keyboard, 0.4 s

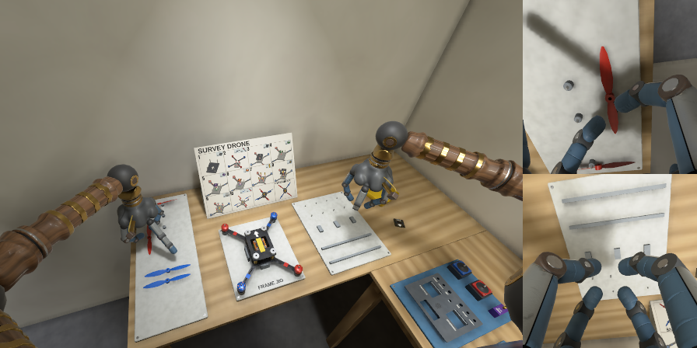R 394 662 600, 0 100 0, -83 0 55, 38, tips 0 -29 179, 29 0 179, 0 29 179, -29 1 179. L -381 814 536, 0 100 0, -55 0 -84, 24, tips 0 22 163, 145 0 159, 0 -22 163, -146 0 158. Base. Camera 852, 4 68 74, 100 -6 0

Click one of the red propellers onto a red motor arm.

R> s1 L> f3
